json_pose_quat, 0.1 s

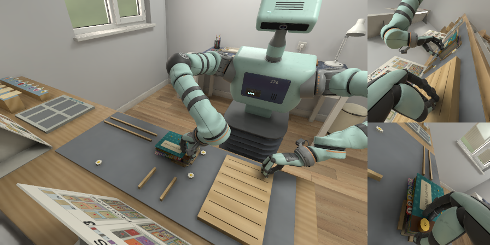R 540 -165 873, 0 -1 -100, -50 -87 1, 31, tips 12 16 104, 20 60 105, 5 61 105. L 480 97 858, 24 -34 -91, -51 76 -41, 0, tips 12 -38 99, 21 -40 103, 3 -36 103. Base. Camera 957 35 1345, -72 -38 -58, -48 88 2
{"right": {"position": [0.540, -0.165, 0.873], "rotation": [0.003, 0.966, -0.257, 0.001], "gripper": 0.031, "thumb": [0.012, 0.016, 0.104], "index": [0.020, 0.060, 0.105], "middle": [0.005, 0.061, 0.105]}, "left": {"position": [0.480, 0.097, 0.858], "rotation": [0.065, -0.285, 0.935, -0.201], "gripper": 0.000, "thumb": [0.012, -0.038, 0.099], "index": [0.021, -0.040, 0.103], "middle": [0.003, -0.036, 0.103]}, "base": [0.000, 0.000, 0.000]}

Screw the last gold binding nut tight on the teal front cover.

{"right": {"position": [0.540, -0.165, 0.871], "rotation": [0.002, 0.966, -0.257, 0.000], "gripper": 0.032, "thumb": [0.012, 0.018, 0.104], "index": [0.020, 0.063, 0.106]}, "left": {"position": [0.481, 0.097, 0.854], "rotation": [0.063, -0.285, 0.936, -0.199], "thumb": [0.008, -0.034, 0.100], "index": [0.020, -0.038, 0.102], "middle": [0.001, -0.042, 0.107]}}
